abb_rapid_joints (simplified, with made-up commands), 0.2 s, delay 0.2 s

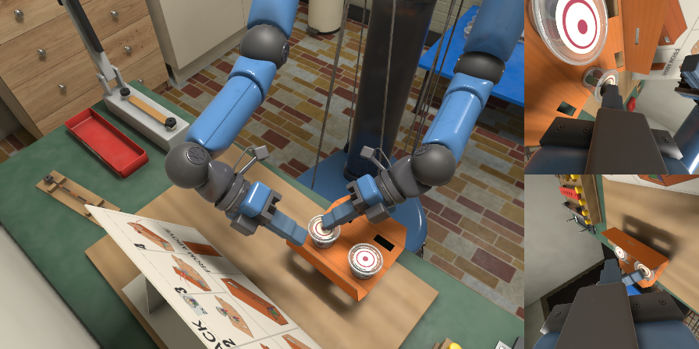R joints -1 38 57 55 -95 10, 639 -25 981, -5 82 -57, -9 -57 -82, 0. L joints -9 1 96 43 -61 34, 538 5 894, 45 -68 -57, 32 -48 82, 0. Torso joints 718. Camera 955 87 1573, -55 -30 -78, -40 92 -7
T_ROB_R: MoveAbsJ [-0.7,37.6,57.4,55.5,-95.0,9.7], v10, fine, tool0;
T_ROB_R: g_MoveTo 0.0;
T_ROB_L: MoveAbsJ [-9.2,0.9,96.1,43.4,-61.4,33.7], v10, fine, tool0;
T_ROB_L: g_MoveTo 0.0;
Set_torso [718.0];

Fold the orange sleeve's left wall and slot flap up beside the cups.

T_ROB_R: MoveAbsJ [1.1,32.8,52.9,61.7,-80.6,0.6], v200, fine, tool0;
T_ROB_R: g_MoveTo 0.5;
T_ROB_L: MoveAbsJ [-9.1,0.9,96.0,43.3,-61.4,33.8], v10, fine, tool0;
